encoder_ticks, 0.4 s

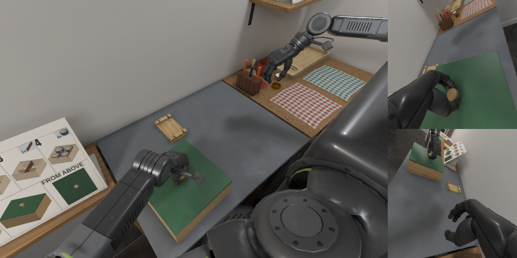R joints 62 92 -65 115 113 -57 -42, 347 -351 242, 0 0 -100, 52 85 0, 27, tips 15 26 124, 24 68 125, 6 68 125, -10 40 66, -21 39 59. L joints 64 69 -89 130 64 -46 7, 313 181 123, -6 6 -100, -53 84 8, 22, tips 16 -28 124, 24 -66 125, 6 -64 125, -10 -43 56, -22 -42 51. Torso joints 374. Base. Camera 60 329 692, 50 -42 -75, -66 -75 -2
2748,3091,1305,3361,3335,1401,1565,27,15,26,124,24,68,125,6,68,125,-10,40,66,-21,39,59,2772,2832,1035,3526,2777,1527,2133,22,16,-28,124,24,-66,125,6,-64,125,-10,-43,56,-22,-42,51,374,0,0,2048

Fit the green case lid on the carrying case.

2749,3091,1305,3361,3335,1400,1565,27,15,26,124,24,68,125,6,68,125,-10,41,66,-21,39,59,2763,2827,1031,3520,2765,1535,2135,7,16,-35,122,23,-61,124,6,-61,124,-10,-43,56,-21,-41,51,374,0,0,2048
